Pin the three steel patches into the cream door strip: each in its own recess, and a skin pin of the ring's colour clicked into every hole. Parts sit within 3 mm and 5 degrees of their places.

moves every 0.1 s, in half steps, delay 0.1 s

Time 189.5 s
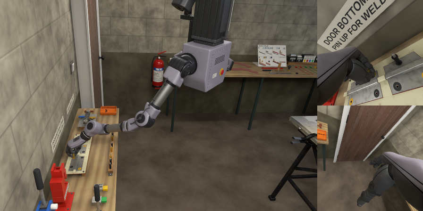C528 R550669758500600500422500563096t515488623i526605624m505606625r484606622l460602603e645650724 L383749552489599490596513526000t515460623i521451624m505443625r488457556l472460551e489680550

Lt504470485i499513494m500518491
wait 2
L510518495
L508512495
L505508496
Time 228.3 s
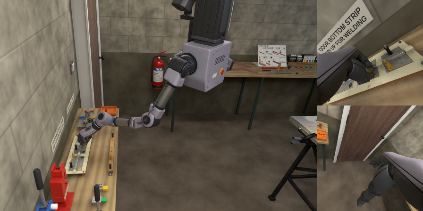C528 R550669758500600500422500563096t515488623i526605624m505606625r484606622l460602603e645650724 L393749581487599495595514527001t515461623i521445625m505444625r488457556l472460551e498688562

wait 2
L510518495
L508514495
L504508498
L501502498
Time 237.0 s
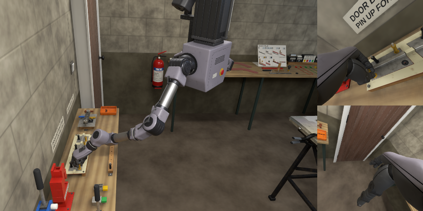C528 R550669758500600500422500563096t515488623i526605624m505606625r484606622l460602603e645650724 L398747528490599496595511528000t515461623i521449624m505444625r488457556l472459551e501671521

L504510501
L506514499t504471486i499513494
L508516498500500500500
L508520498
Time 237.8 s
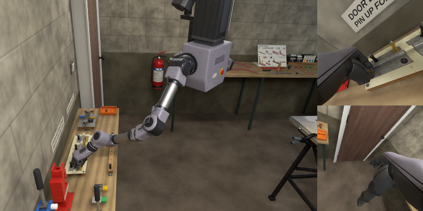C528 R550669758500600500422500563096t515488623i526605624m505606625r484606622l460602603e645650724 L399749528489599496595512527000t515461623i521449624m505443624r488457556l472459551e502672522

hold
L509514497
L507510497
L504506498
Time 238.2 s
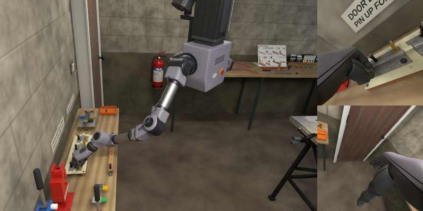C528 R550669758500600500422500563096t515488623i526605624m505606625r484606622l460602603e645650724 L399749528489599496595512527000t515460623i521450624m505442624r488457556l472459551e502672522

L501502498
L498498499
L498494499
hold
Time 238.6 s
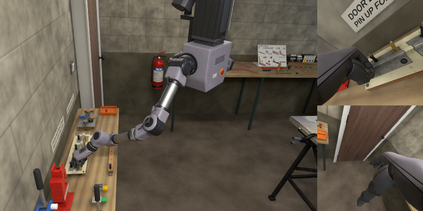C528 R550669758500600500422500563096t515488623i526605624m505606625r484606622l460602603e645650724 L399749528490599496595511528000t514460623i521450624m505442625r488457556l472459551e502672522

Lm500518491
L497496501
hold
Lt504478490i499510495m500514493
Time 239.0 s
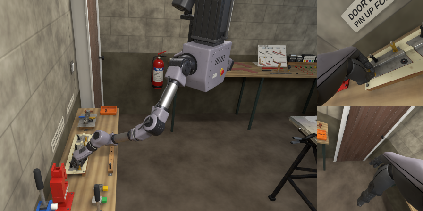C528 R550669758500600500422500563096t515488623i526605624m505606625r484606622l460602603e645650724 L399749528490599496595511528000t514460623i521450624m505442625r488457556l472459551e501672522

L498498499t501492497i500503499m500505498
L498500499t500501500i500499500m500499500
hold
Li500498500
Lt500500499i500498500m500500499
Lt500502499i500496500m500498499
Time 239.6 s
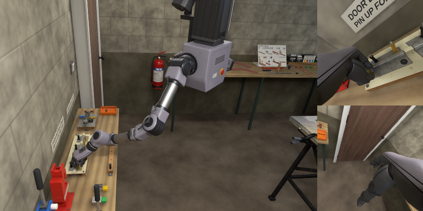C528 R550669758500600500422500563096t515488623i526605624m505606625r484606622l460602603e645650724 L398749528490599496595511528003t514463623i521450624m505440626r488457556l472459551e501672522

L500496500t501507500i501488501m500493500r500501503l500501502
L500492500t501511501i502483501m500491500r500501505l501502505
L500478500t501508502i501486501m500495501r500501505l501503506
L503462499i500495500m500499500r500501505l500502505
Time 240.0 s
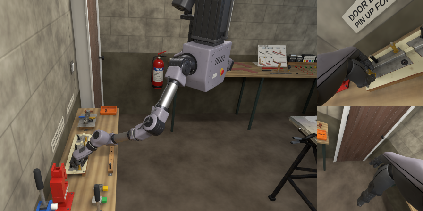C528 R550669758500600500422500563096t515488623i526605624m505606625r484606622l460602603e645650724 L398748528490599496595511528018t515469623i522438625m505433625r488458558l472461553e501672522

L520454499500498500500i500500501m500502500r500501505l500501504
L543460504500496500500i500502500r500501504
L569480507500492500500i500501500
L588494508502490501500r500501501
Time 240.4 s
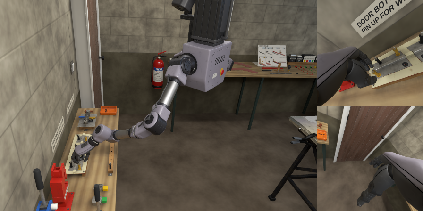C528 R550669758500600500422500563096t515488623i526605624m505606625r484606622l460602603e645650724 L403739529489599495595512529025t515473624i522433625m505433625r489459565l473463559e503663512

L588502508502490501500
L577504507500492500500
L581504508501490498500
L589504506503490499500
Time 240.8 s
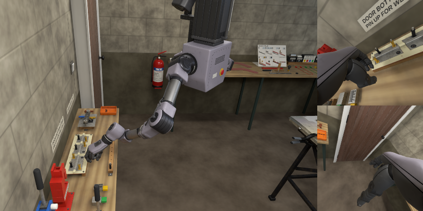C528 R550669758500600500422500563096t515488623i526605624m505606625r484606622l460602603e645650724 L421738530489599495592513536025t515473624i522433625m505433625r489460566l473463559e511655503

L585510505502490501500
L573520505500492500500
L547530505
L518536502500498500500
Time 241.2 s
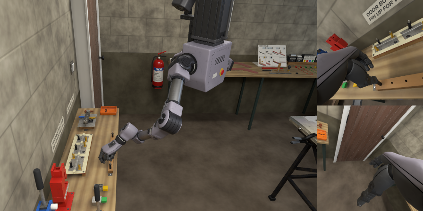C528 R550669758500600500422500563096t515488623i526605624m505606625r484606622l460602603e645650724 L437740531488599495590513542025t515473624i522433625m505433625r489460566l473463559e521654499

L502538501
L499534502
L499522502
hold
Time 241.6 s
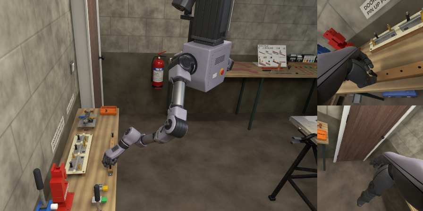C528 R550669758500600500422500563096t515488623i526605624m505606625r484606622l460602603e645650724 L442748532488599494589513544025t515473624i522433625m505433625r489460566l473463559e528663505

hold
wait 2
Lt500496500i500502500m500503500
Lt500495500i500504500m500505500
Lt500495500m500505500
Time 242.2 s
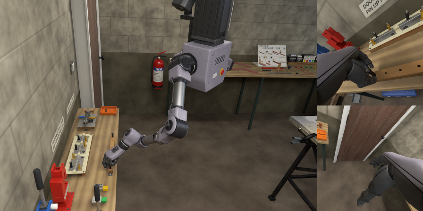C528 R550669758500600500422500563096t515488623i526605624m505606625r484606622l460602603e645650724 L442749532488599494589513544023t515472625i522434625m505434625r489460566l473463559e529664506

Lt500495500i500504500m500505500
Lt500495500i500504500m500505500
Lt500495500i500504500m500505500
Lt500495500i500504500m500505500
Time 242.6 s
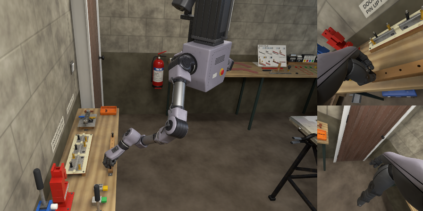C528 R550669758500600500422500563096t515488623i526605624m505606625r484606622l460602603e645650724 L442749532488599494589513544011t515466625i522439625m505441625r489460566l473463559e529664506

Lt500500499i500504500m500503500
Lt500500499i500504500m500500499
Li500505500
Lt500494498i500502499m500504498
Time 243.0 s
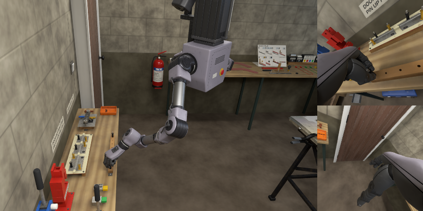C528 R550669758500600500422500563096t515488623i526605624m505606625r484606622l460602603e645650724 L442749532488599494589513544007t515465624i521443625m505443626r489460566l473463559e529664506

Lt502481494i499507497m500510497r500499498l500499498
Lt503474490i499510495m500513495r500500497l500500497
Lm500512494r500500497
L500488500i499511495m500513493r500500497l500500498
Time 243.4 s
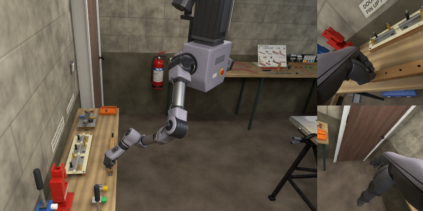C528 R550669758500600500422500563096t515488623i526605624m505606625r484606622l460602603e645650724 L442749532488599494589513544003t515462624i521445625m505445626r489460564l473462558e529664506

L498468499r500500497l500500498
L485458505r500500497l500500498
L459462519
L434474531i499510496r500499497l500499498
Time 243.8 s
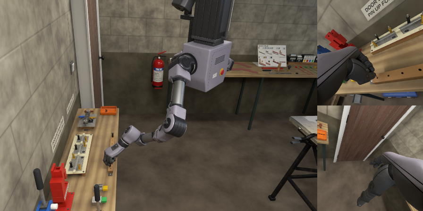C528 R550669758500600500422500563096t515488623i526605624m505606625r484606622l460602603e645650724 L440744532488599494589513544002t516462624i521445624m505445625r489460560l473462555e525659502

L415488538
L414496540
L423498538t502476489i499511495r500499499l500499498
L428498534500500500500t502473487i499513494m500515492r500499499
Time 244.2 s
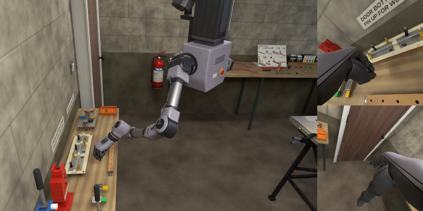C528 R550669758500600500422500563096t515488623i526605624m505606625r484606622l460602603e645650724 L426740539489599495589513544002t516462624i521445625m505445625r488459557l473462553e516668511

L419496536t503470486i499515494m500517491r500499499
L413496538t503469484i499515493m500518490r500499499l500499499
L413498538
L430506533
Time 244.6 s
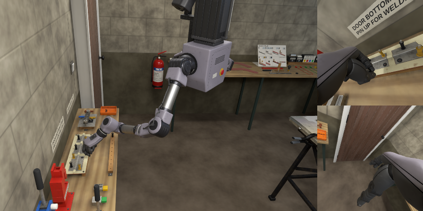C528 R550669758500600500422500563096t515488623i526605624m505606625r484606622l460602603e645650724 L406740548489599495589512544001t516461624i521445625m505445625r488458556l472460551e506677526

L458520520
L485524509
hold
Lt502477490i499512495m500515492
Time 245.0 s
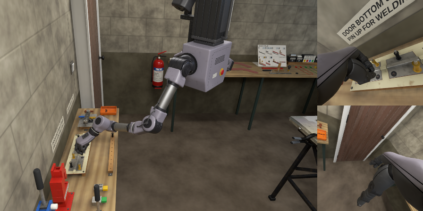C528 R550669758500600500422500563096t515488623i526605624m505606625r484606622l460602603e645650724 L396743553489599495589512544001t516461623i521445625m505444625r488457556l472460551e499682539

L499500497t501479491i499510496m500513493
hold
hold
hold
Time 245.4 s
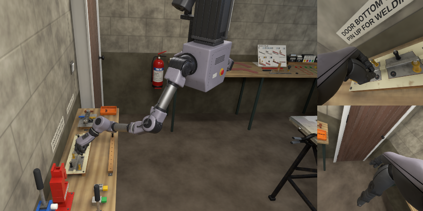C528 R550669758500600500422500563096t515488623i526605624m505606625r484606622l460602603e645650724 L396743553489599495589512544002t515461624i521445625m505444625r488457556l472460551e499682540

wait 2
L500504500498500499500
L500508500498500496500
L500508500498500496500
L500508500
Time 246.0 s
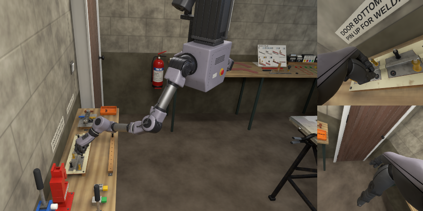C528 R550669758500600500422500563096t515488623i526605624m505606625r484606622l460602603e645650724 L396744553490599494589511544002t515461624i521445625m505444625r488457556l472460551e499682541

L502510501
L502510501
L502510501
L503512499t502476489i499512495m500515492
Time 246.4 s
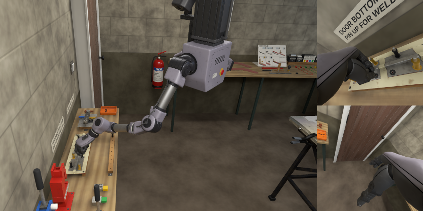C528 R550669758500600500422500563096t515488623i526605624m505606625r484606622l460602603e645650724 L396746553490599493589512543002t515461624i521445625m505444625r488457556l472460551e499683542

L503512499t502473487i499514494m500517491
Lt503470485i499516493m500518490
hold
hold
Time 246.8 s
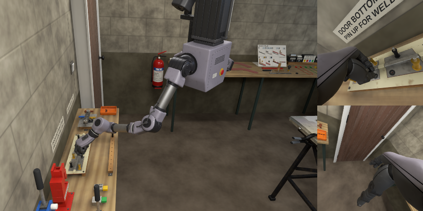C528 R550669758500600500422500563096t515488623i526605624m505606625r484606622l460602603e645650724 L395746553490599493589512543001t516461623i521445625m505445625r488457556l472460551e499683542

L508518498
L511526498
L511526498
L514530497
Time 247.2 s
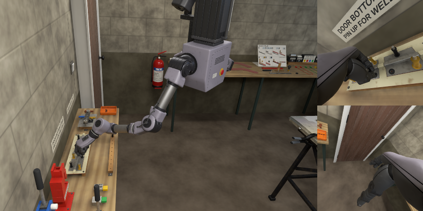C528 R550669758500600500422500563096t515488623i526605624m505606625r484606622l460602603e645650724 L396747553490599493589512543001t516461623i521445625m505444625r488457556l472460551e499683543

L516530498t504470484m500517491
hold
hold
hold
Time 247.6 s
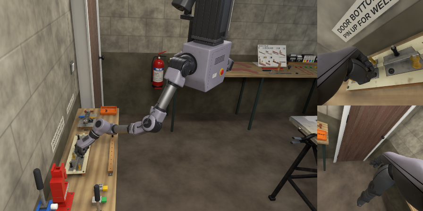C528 R550669758500600500422500563096t515488623i526605624m505606625r484606622l460602603e645650724 L396748553489599493589513543000t516459623i521445625m505444625r488457556l472460551e500683543

L514528497
L516530498
L518532498
L514528497
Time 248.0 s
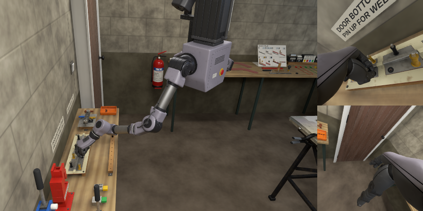C528 R550669758500600500422500563096t515488623i526605624m505606625r484606622l460602603e645650724 L396749553489599493589513543000t516459622i521445625m505444625r488457556l472460551e500684543

hold
hold
L512522496
L509516497
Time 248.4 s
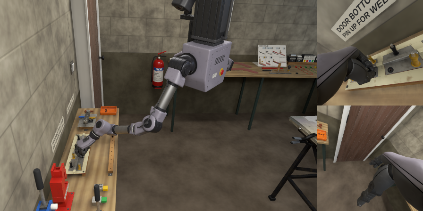C528 R550669758500600500422500563096t515488623i526605624m505606625r484606622l460602603e645650724 L396749553489599493589513543000t516459623i521445625m505444625r488457556l472460551e500684543

L506510499
L503504499
L500498500
L497494501
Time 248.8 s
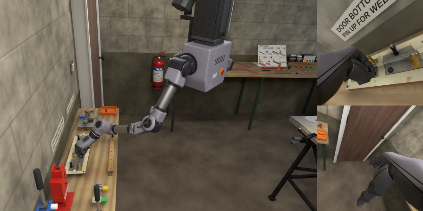C528 R550669758500600500422500563096t515488623i526605624m505606625r484606622l460602603e645650724 L396749553490599493589512543000t516459623i521445625m505444626r488457556l472460551e499684543

L496494499t503474487i499515493m500517491
Lt503472486
L497494501t503471485i499516493m500518490
hold
Lt502477490i499512495m500514493
L497496501t501492497i500504498m500505498
L498498499t500501500i500499500m500499500
hold
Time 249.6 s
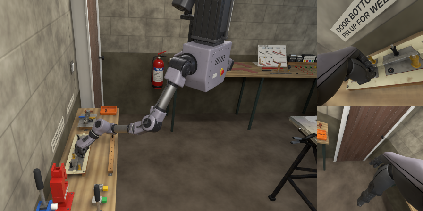C528 R550669758500600500422500563096t515488623i526605624m505606625r484606622l460602603e645650724 L396749553491599493589511544001t516460623i521445625m505444626r488457556l472460551e499683544

Li500499500m500499500
L500500500t500499500
Lt500501499i500497500m500498499
L500498500t500506500i501493500m500493499r500501503l500501502
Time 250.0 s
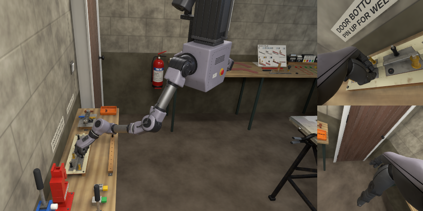C528 R550669758500600500422500563096t515488623i526605624m505606625r484606622l460602603e645650724 L396748553491599493589511544006t516463624i521443625m505441626r488457556l472460551e499683544

L500492500t499511500i501491500m500490499r500501505l500501504
L500478500t499508501i501494500m500494500r500501505l500501504
L503462502r500501505l500501505
L512456518500502500500m500501500r500501505l500501504
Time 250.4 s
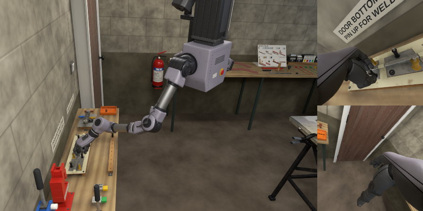C528 R550669758500600500422500563096t515488623i526605624m505606625r484606622l460602603e645650724 L396746553491599493589511544024t515472624i522434625m505433625r488458560l473461554e499683542

L525460538500504500500r500501504l500501504
L540478562500506500500
L551496579500506500500
L557504588502506501500
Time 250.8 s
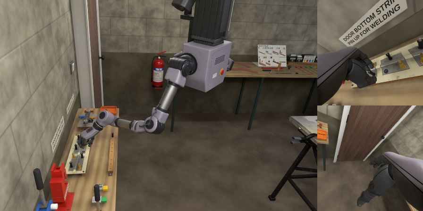C528 R550669758500600500422500563096t515488623i526605624m505606625r484606622l460602603e645650724 L402738563490599493591512541024t515473624i522434625m505434625r489460565l473462559e503683540

L554502586502508501500
L550500581501508498500
L547502574501506498500
L546502573502506501500
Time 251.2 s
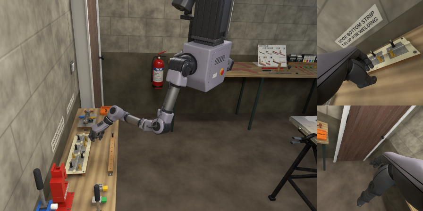C528 R550669758500600500422500563096t515488623i526605624m505606625r484606622l460602603e645650724 L414738581489599494593512536024t515473624i522434625m505434625r489460566l473462559e513691551

L551502579502508501500
L553502583500508500500
L554502586500506500500
L549508578503506499500
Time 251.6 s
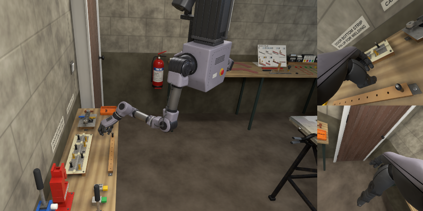C528 R550669758500600500422500563096t515488623i526605624m505606625r484606622l460602603e645650724 L425738599488599495594513531024t515473624i522434625m505434625r489460566l473462559e523695565

L543518569503506499500
L528530542500504500500
L511536517
L502538501
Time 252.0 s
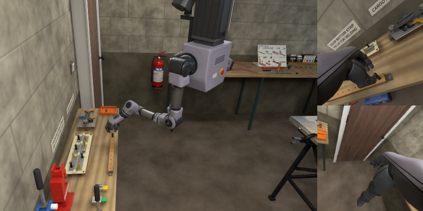C528 R550669758500600500422500563096t515488623i526605624m505606625r484606622l460602603e645650724 L433743611488599496595512528024t515473624i522434625m505434625r489460566l473462559e532696577

L500536500
L500522500
hold
hold
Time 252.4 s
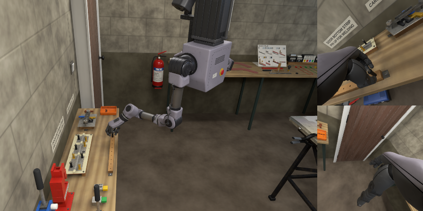C528 R550669758500600500422500563096t515488623i526605624m505606625r484606622l460602603e645650724 L433749611488599496595512528024t515473624i522434625m505434625r489460566l473462559e532696577

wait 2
Lt500497500i500503500m500504500
Lt500495500i500504500m500505500
Li500504500m500505500
Lt500496500i500504500m500505500
Lt500496500i500504500m500505500
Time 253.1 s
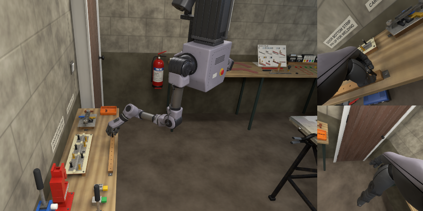C528 R550669758500600500422500563096t515488623i526605624m505606625r484606622l460602603e645650724 L433749611488599496595512528016t515469624i522437625m505438625r489460566l473462559e532696577

Lt500496500i500504500m500505500
Lt500496500i500505500m500505500
Lt500496500i500505500m500505500
Lt500499500i500502500m500501500
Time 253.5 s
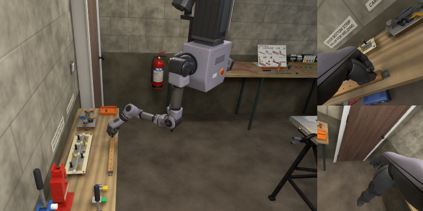C528 R550669758500600500422500563096t515488623i526605624m505606625r484606622l460602603e645650724 L433749611488599496595512528007t515465624i521442625m505444626r489460566l473462559e532696577

L500502500t501487496i500505498m500506497r500500499l500500499
Lt503474489i499511495m500511493r500500497l500500497
Lt504466482i499516492m500516490
L500488500t504468483i499517492m500515491r500500497l500500498
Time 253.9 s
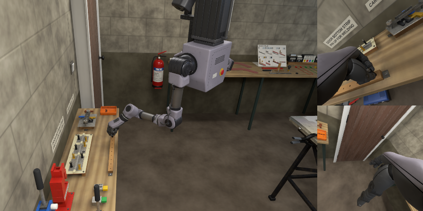C528 R550669758500600500422500563096t515488623i526605624m505606625r484606622l460602603e645650724 L433749611488599496595512528003t515463624i521443625m505446625r489460564l473462558e532696577

L498468499t504470484i498520491r500500497l500500498
L488460490t504472486i498522490m500511494l500500498
L472464470i498523490m500508496r500500497l500500498
L455472449
